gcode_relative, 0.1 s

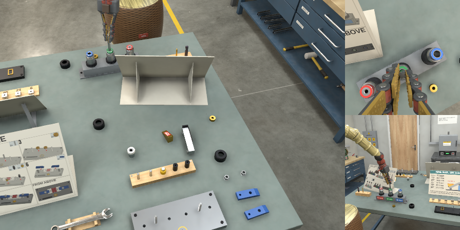R 499 -263 194, 26 -17 -95, -49 -87 3, 10. Base. Camera 1791 -471 1146, -59 26 -76, 36 93 4

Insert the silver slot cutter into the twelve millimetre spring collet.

G91 G1 X0.0 Y0.0 Z-4.9 A0.0 B0.0 C0.0 S0.3
